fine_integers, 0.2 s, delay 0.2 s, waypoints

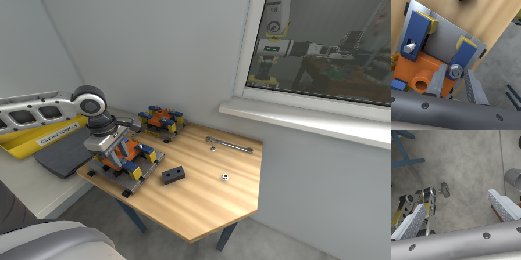R 269 -419 206, 0 0 -100, -7 -100 0, 110. L 270 385 109, 0 0 -100, -96 -29 0, 34. Base. Camera 118 37 453, 71 34 -61, 43 -90 0
26914,-41916,20559,-31367,1176,-47,11000,26973,38536,10936,-25208,18745,-21,3406,0,0,0

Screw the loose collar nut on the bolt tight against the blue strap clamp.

26869,-41868,20524,-31368,1173,-48,11000,27047,38531,11015,-28989,12085,-23,3406,3,5,1
